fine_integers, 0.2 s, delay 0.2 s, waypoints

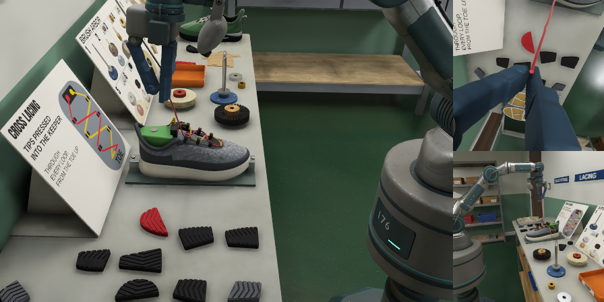R 704 -85 1146, 12 6 -99, -90 44 -8, 2. Base. Camera 849 650 1502, -29 -79 -54, -94 34 2
70367,-8478,114567,-15985,25515,-164,198,0,0,0

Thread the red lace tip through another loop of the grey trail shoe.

70690,-8169,115367,-15983,25519,-167,6,-6,3,0
